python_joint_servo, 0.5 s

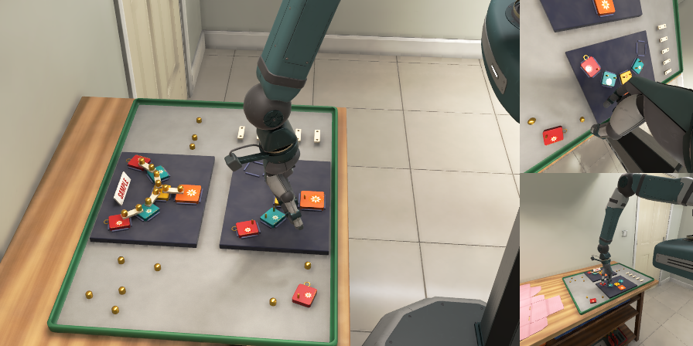R joints -20 62 98 34 86, 456 183 87, -41 49 -77, 20 -78 -60, 27, tips 15 18 125, 15 76 126, 7 43 74. Torso joints 875. Base. Camera 429 1045 945, 8 -75 -66, -100 -10 -1
arm.servo_j([-0.353, 1.075, 1.707, 0.589, 1.505])
arm.gripper.move(0.027)
arm.move_thumb(0.015, 0.018, 0.125)
arm.move_index(0.015, 0.076, 0.126)
arm.move_middle(0.007, 0.043, 0.074)
torso.move(0.875)
base.move(0.000, 0.000, 0.000)

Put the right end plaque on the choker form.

arm.servo_j([-0.439, 1.025, 1.853, 0.185, 0.837])
arm.gripper.move(0.026)
arm.move_thumb(0.016, 0.018, 0.125)
